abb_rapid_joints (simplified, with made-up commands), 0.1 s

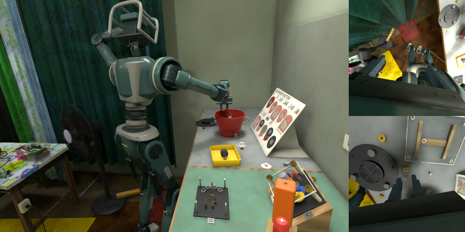R joints 62 22 -61 59 -121 91 -4, 582 -190 83, -1 0 -100, 56 -83 0, 26. L joints 6 131 41 114 -31 104 -133, 247 252 523, 0 0 -100, 0 -100 0, 110. Torso joints 470. Base. Camera -627 -983 541, 64 70 -30, 72 -69 -8
T_ROB_R: MoveAbsJ [62.3,21.6,-61.0,58.9,-120.9,91.2,-3.7], v10, fine, tool0;
T_ROB_R: g_MoveTo 25.7;
T_ROB_L: MoveAbsJ [6.0,131.3,41.1,114.4,-30.8,104.2,-133.3], v10, fine, tool0;
T_ROB_L: g_MoveTo 110.0;
Set_torso [470.5];
Set_base [0.0,0.0,0.0];

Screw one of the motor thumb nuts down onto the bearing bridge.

T_ROB_R: MoveAbsJ [60.4,19.0,-62.3,53.2,-122.1,85.8,-5.7], v300, fine, tool0;
T_ROB_R: g_MoveTo 25.2;
Set_base [-0.1,-0.1,0.0];
